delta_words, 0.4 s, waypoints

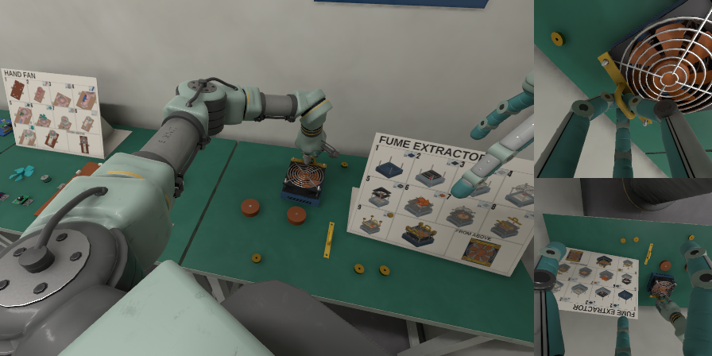R 304 212 216, 0 100 0, -79 0 62, 142, tips 0 -82 147, 71 41 147, -71 41 147. L 141 542 612, 11 95 28, -31 30 -90, 0, tips 0 7 146, 6 -3 145, -6 -3 145. Base. Head 38 46. Camera 645, 0 72 69, 100 0 0

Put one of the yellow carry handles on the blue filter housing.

R right 0 tipaway 0 L down 4t500490495i488507492m512507492 B500500500
